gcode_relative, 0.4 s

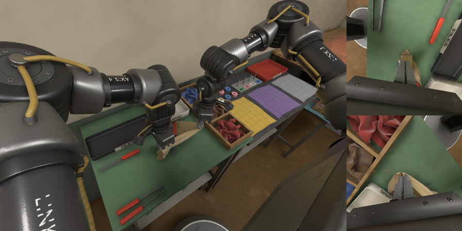R 451 -188 103, 0 0 -100, -78 63 0, 2. L 460 10 104, 0 0 -100, 100 -3 0, 2. Base. Camera 198 175 615, 52 -43 -74, -60 -80 5

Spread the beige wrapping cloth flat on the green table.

T1 G91 G1 X-28.0 Y1.0 Z-21.4 A0.1 B0.3 C1.6 S1.3
T2 G91 G1 X-27.7 Y0.7 Z-21.6 A0.0 B0.0 C0.0 S3.1
